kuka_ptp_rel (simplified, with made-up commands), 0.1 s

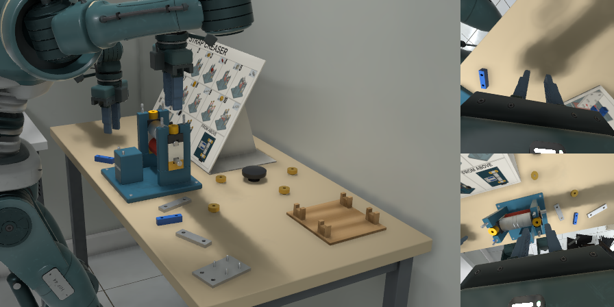R joints 105 46 -100 135 -82 83 87, 307 -141 203, 0 -1 -100, 0 -100 1, 30. L joints 82 59 -114 137 -116 73 -148, 275 206 49, -1 0 -100, 77 64 -1, 30. Torso joints 432. Base. Camera -207 -1340 576, 45 82 -35, 88 -48 1

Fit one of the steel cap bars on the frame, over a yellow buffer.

R: PTP_REL {A1 0.56, A2 1.59, A3 0.63, A4 -1.45, A5 0.91, A6 1.24, A7 -3.77}
R: GRIP(33.7)
